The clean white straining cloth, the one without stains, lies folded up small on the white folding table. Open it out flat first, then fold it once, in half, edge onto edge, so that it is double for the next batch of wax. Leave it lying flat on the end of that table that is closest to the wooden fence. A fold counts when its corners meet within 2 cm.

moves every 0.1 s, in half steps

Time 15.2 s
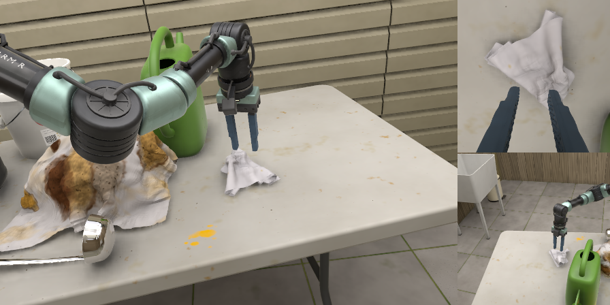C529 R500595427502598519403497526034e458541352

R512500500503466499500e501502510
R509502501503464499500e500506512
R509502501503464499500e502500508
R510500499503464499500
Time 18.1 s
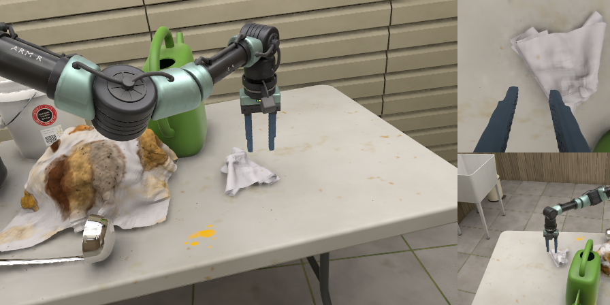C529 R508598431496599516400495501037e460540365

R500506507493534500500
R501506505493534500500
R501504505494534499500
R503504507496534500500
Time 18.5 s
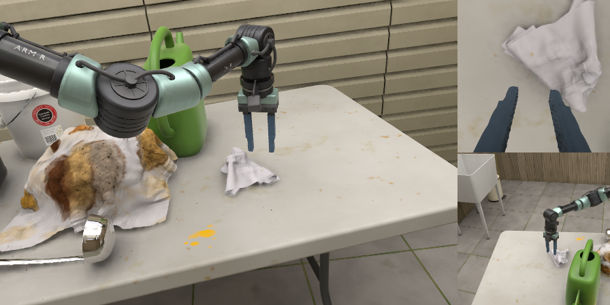C529 R508600432499599511404496528037e460540368

R502506508495534501500
R503506507495534501500
R500506507493532500500
R501506505493532500500
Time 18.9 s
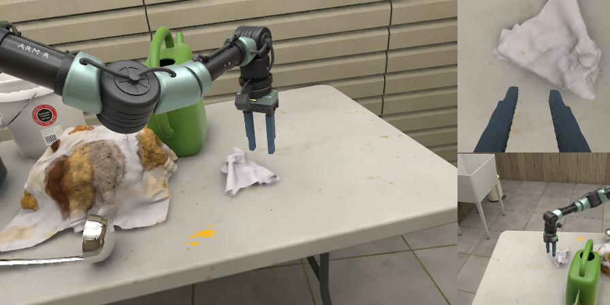C529 R509601434501600507414497551037e460540371

R501506505496534500500
R500510504496534500500
R496518502495534501500
R495528497495532504500
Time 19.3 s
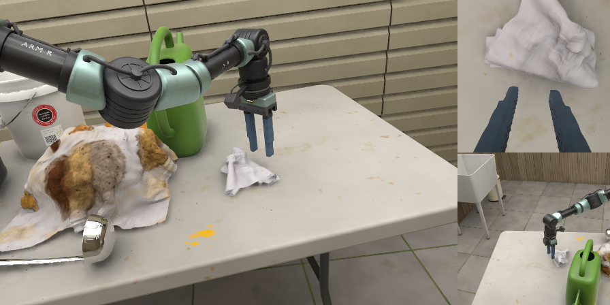C529 R508603434502600502430500572037e459539375

R493534496497524505500
R492534493498516503500e488516509
R489524491
R486514492500502500500
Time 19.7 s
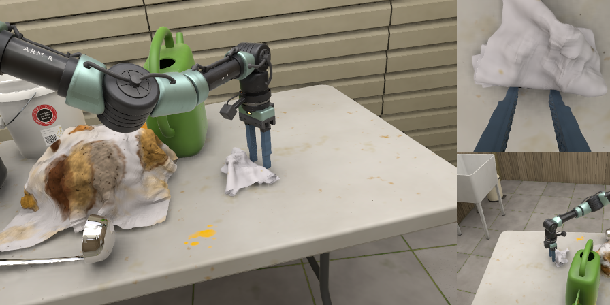C529 R506610433499600500441499580037e457542377

R489508491498500499497
R491508492498500499500
R495506497
hold
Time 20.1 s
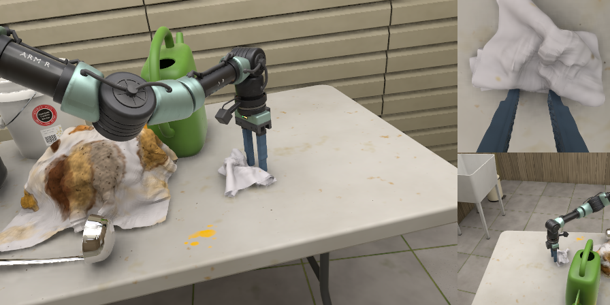C529 R505611432500600500441500581034e456544375

R498504499
hold
R498504499500500500503
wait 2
R500504500500500500497
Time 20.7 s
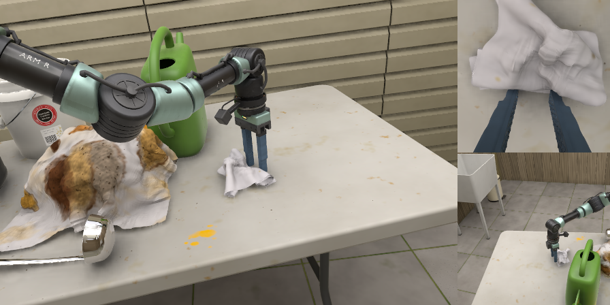C529 R505611432500600500441500581036e456545374

R500504500500500500490
R500504500500500500490
hold
hold
R500504500500500500494
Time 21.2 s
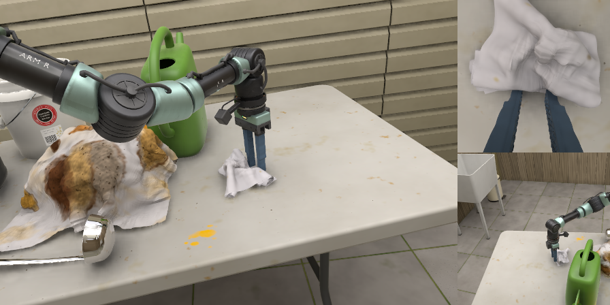C529 R505611432500600500441500581027e456545374

hold
hold
hold
R500504500499500502493
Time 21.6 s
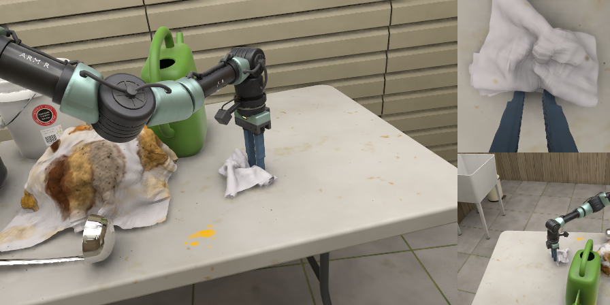C529 R505611432500600500441500581015e456545374

hold
R500504500500500500500
hold
hold
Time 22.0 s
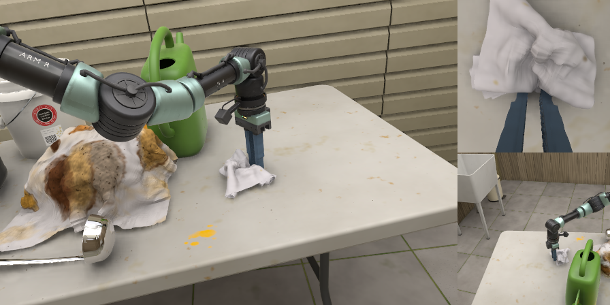C529 R505611432500600500441500581014e456544374

R500504500500500500494
hold
R500504500500500500503
hold
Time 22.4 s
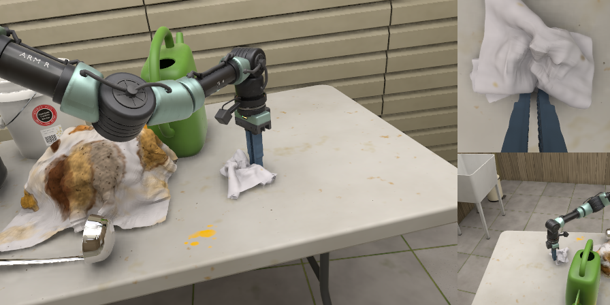C529 R505611432500600500441500581008e456545374

R500504500500500500495
hold
hold
hold
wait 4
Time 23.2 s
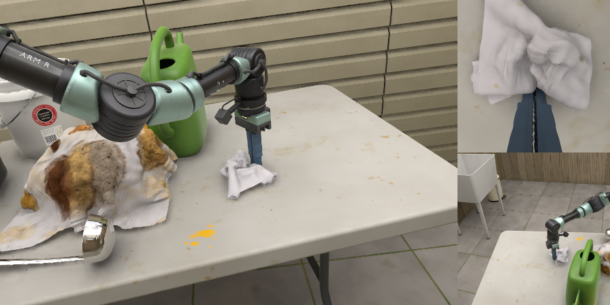C529 R505611432500600500441500581002e456545374

R502490501
R503476502
R509462505501500498500
R510454506502500497500
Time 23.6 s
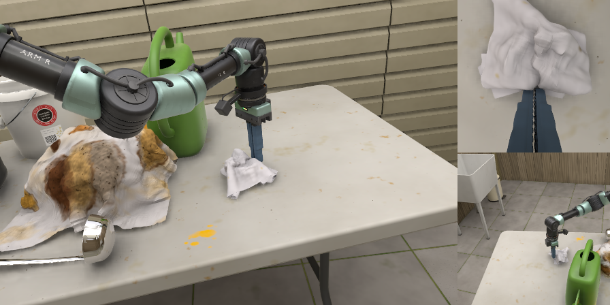C529 R506605432500600501441500581002e457543374

R515448509504502493500
R517444510505502491500
R518444513508502491500
R517446515508502491500
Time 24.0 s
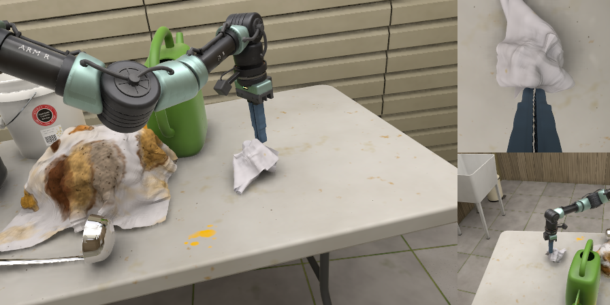C529 R509593435507600505442500582002e459540372

R514452511505504491500
R512462507504502493500
R507480504
R503494502
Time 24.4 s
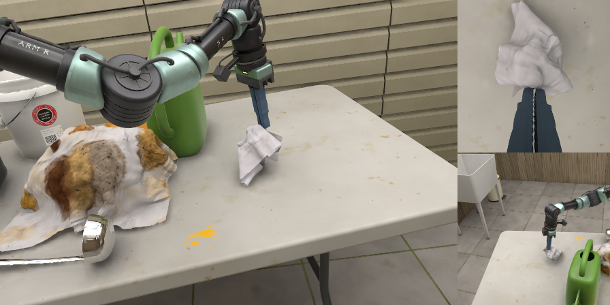C529 R511587436511599508443500582002e461538371

hold
R500500500
hold
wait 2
R506486501505502491500
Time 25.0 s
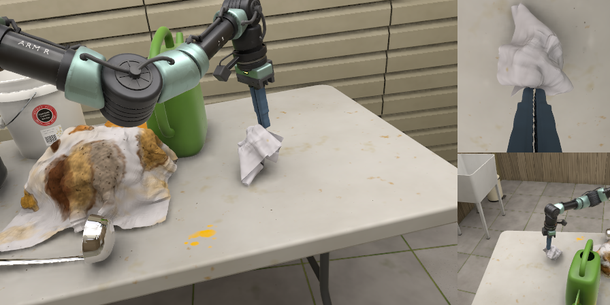C529 R511587436511599508443500582002e461538372

R515468502510504483500e493514481
R522454502515504479500e491516476
R527448502517504475500
R529444502517504473500
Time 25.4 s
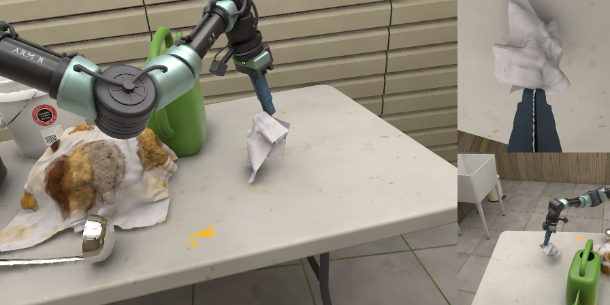C529 R516577437527595517446500584002e459541366

R529444502517506473500
R529448502518506471500
R532454501518504471500
R533458499517504473500
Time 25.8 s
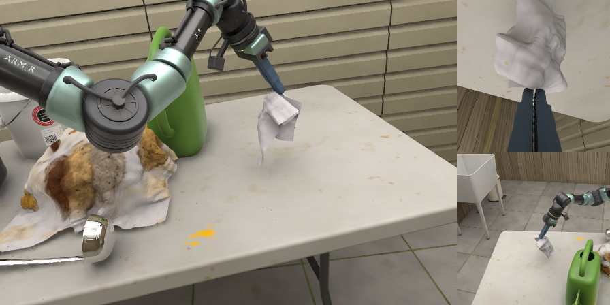C529 R523566437547584528449500586002e457543360

R536464498517504473500
R539470498516504470500
R541472494516506470500
R541474494516506470500e475528492
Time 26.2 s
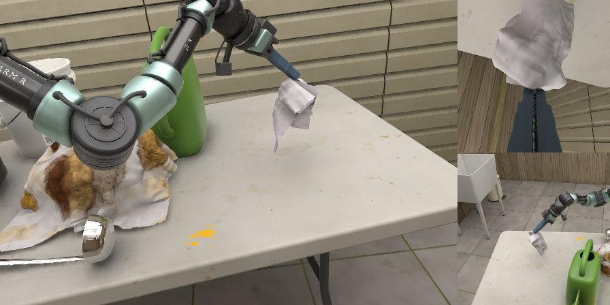C529 R531559436565568535452500588002e453547356

R541476494515506472500e474530493
R541476494515506472500
R541476494516504470500
R534482495513504475500
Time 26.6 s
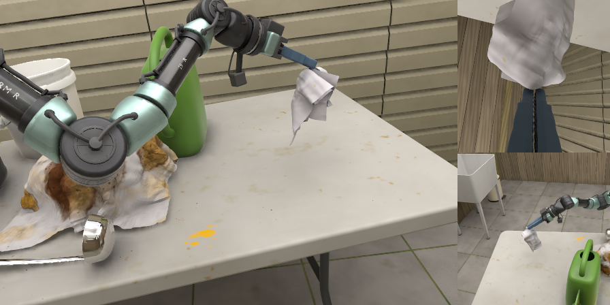C529 R540553435579547539456500590002e448553355

R526486495510504480500
R515490498506502487500
hold
R500500500
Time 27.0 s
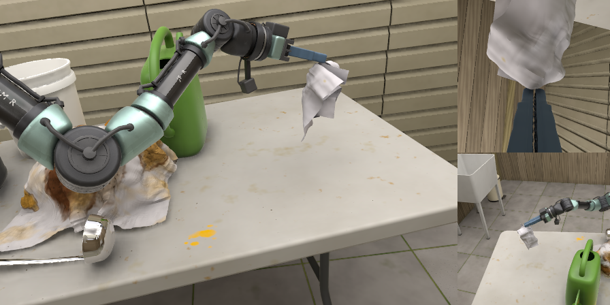C529 R544551435584537540457500590002e446555355

hold
hold
hold
hold
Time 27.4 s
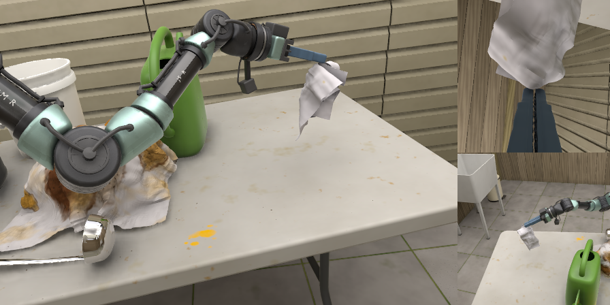C529 R544551435584537540457500590002e446555355

hold
hold
hold
hold
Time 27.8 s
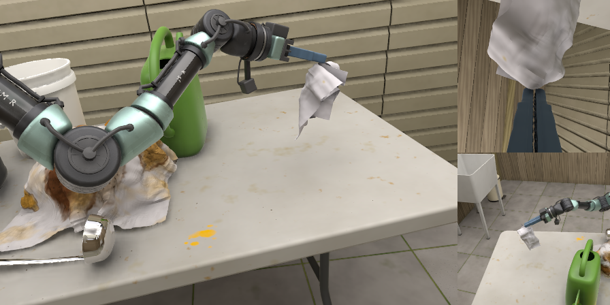C529 R544551435584537540457500590002e446555355

hold
hold
hold
hold
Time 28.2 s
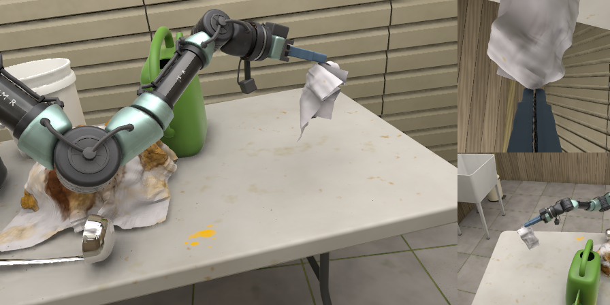C529 R544551435584537540457500590002e446555355

hold
hold
hold
hold
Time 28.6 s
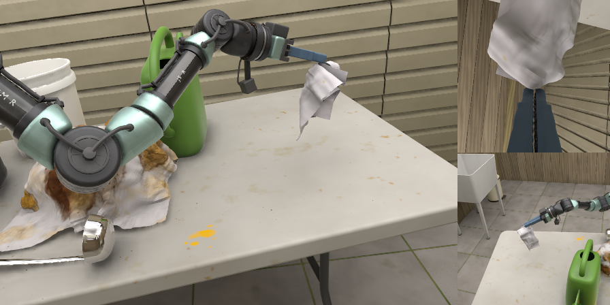C529 R544551435584537540457500590002e446555355

hold
hold
hold
hold
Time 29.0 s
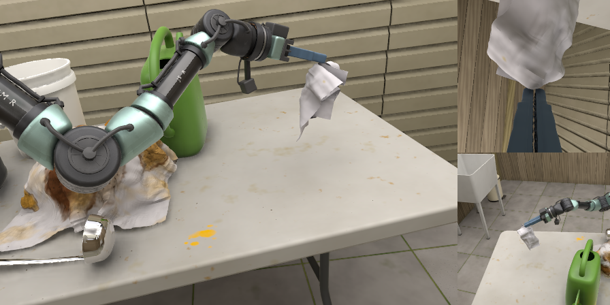C529 R544551435584537540457500590002e446555355

hold
hold
hold
R500432500
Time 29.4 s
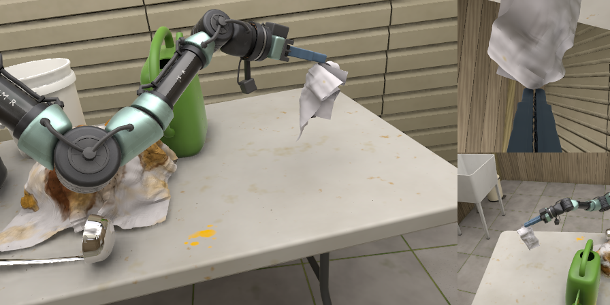C529 R544550435584538540457500590002e446555355

R503364499e559436499
R500338500e570418505
R499372502e554428507
R500528500e488514500
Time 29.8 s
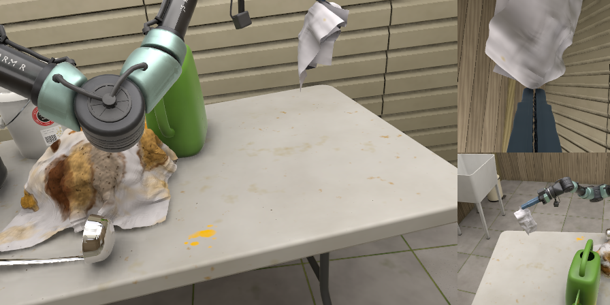C529 R544521435584537540457500590002e459540355

R503686499e420598496
R500604500e454558498
R499386502e547442503
R498358499
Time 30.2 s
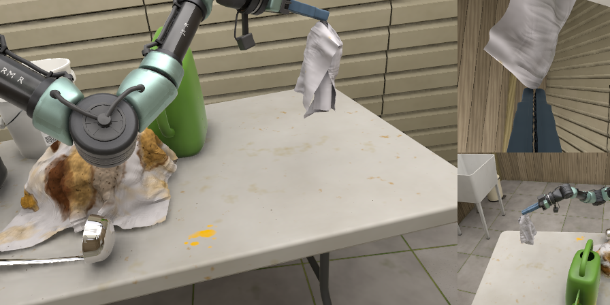C529 R544525435584536540457500590002e455545355

R495552501
R501670503e428586499
R501522503e489514503
R498336499e570414505
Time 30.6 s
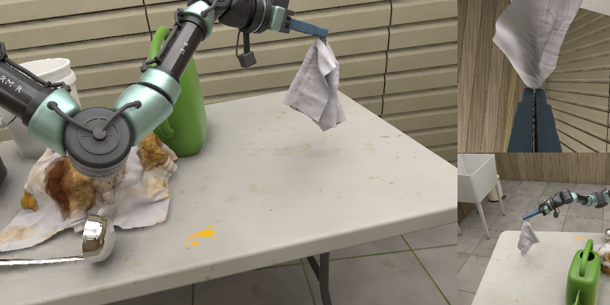C529 R544532435584537540457500590002e452549355

R497422498e535458500
R497640501e441570497
R501688503e418594500
R496578502e464538502
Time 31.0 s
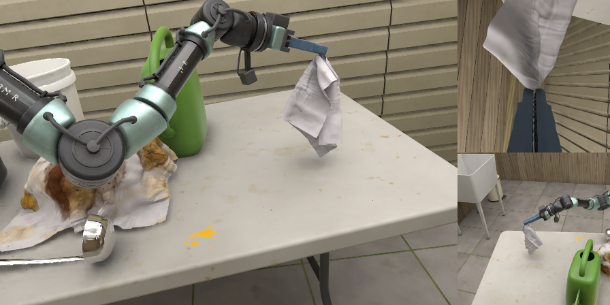C529 R544549435584537540457500590002e448553355

R497492498e503498499
Re507494500
hold
hold
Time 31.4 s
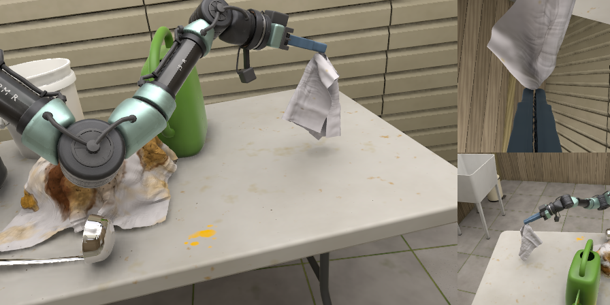C529 R544546435584537540457500590002e448553355

R500500500
hold
hold
hold
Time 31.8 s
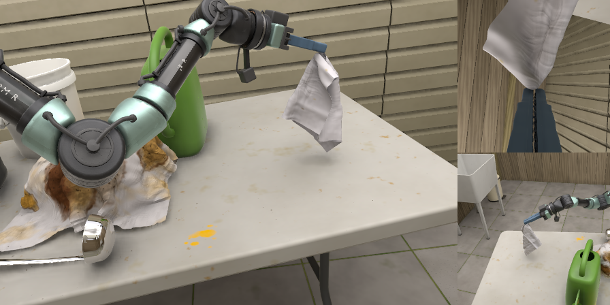C529 R544546435584537540457500590002e448553355

hold
hold
hold
hold
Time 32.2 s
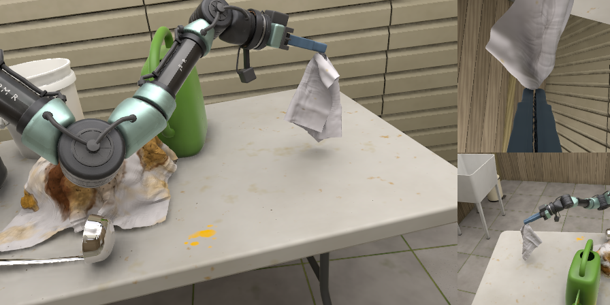C529 R544546435584537540457500590002e448553355

hold
hold
hold
hold
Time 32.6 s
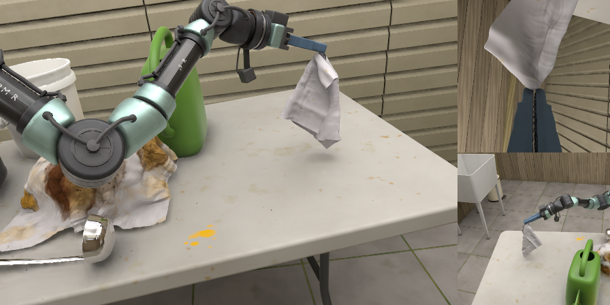C529 R544546435584537540457500590002e448553355

hold
hold
hold
hold
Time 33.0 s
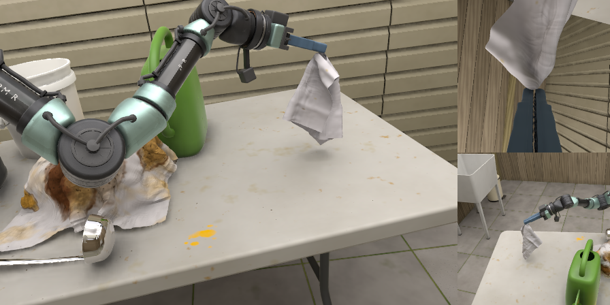C529 R544546435584537540457500590002e448553355

hold
hold
hold
hold
